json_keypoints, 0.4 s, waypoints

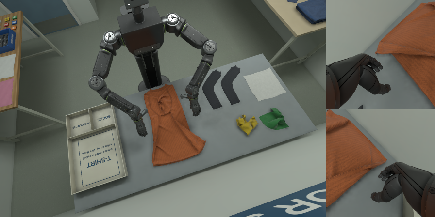R 635 -204 101, -1 0 -100, 100 1 -1, 43, tips 12 11 104, 17 67 106, 3 67 105, -10 67 102, -23 69 91. L 613 188 101, 0 0 -100, -100 1 0, 45, tips 13 -10 104, 18 -68 105, 3 -68 105, -11 -69 102, -23 -70 91. Base. Camera 925 -74 1187, -35 5 -93, 31 95 -7
{"right": {"points": [636.2, -204.2, 221.3, 603.8, -204.6, 101.5, 666.7, -203.8, 101.0], "thumb": [12.3, 11.4, 104.4], "index": [17.2, 67.2, 105.5], "middle": [3.3, 66.8, 105.1], "ring": [-10.4, 66.9, 102.1], "little": [-23.3, 68.8, 91.3]}, "left": {"points": [613.5, 187.7, 221.4, 580.9, 188.1, 101.4, 645.7, 187.7, 101.4], "thumb": [12.6, -10.5, 104.0], "index": [17.7, -67.7, 105.1], "middle": [3.4, -68.2, 104.8], "ring": [-10.7, -69.0, 102.1], "little": [-22.7, -70.2, 91.4]}, "base": [0.0, 0.0, 0.000]}

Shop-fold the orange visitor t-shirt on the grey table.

{"right": {"points": [647.7, -210.9, 221.5, 616.1, -211.2, 101.6, 679.1, -211.4, 101.5], "thumb": [12.3, 11.5, 104.4], "index": [17.2, 67.1, 105.6], "middle": [3.3, 67.4, 105.1], "ring": [-10.4, 66.8, 102.1], "little": [-23.2, 68.9, 91.3]}, "left": {"points": [623.4, 194.2, 221.9, 591.6, 194.8, 101.8, 656.5, 194.6, 102.1], "thumb": [12.9, -10.3, 103.8], "index": [17.7, -67.9, 105.1], "middle": [3.4, -68.3, 104.9], "ring": [-10.7, -68.9, 102.1], "little": [-22.7, -70.3, 91.4]}, "base": [0.1, 0.0, 0.000]}
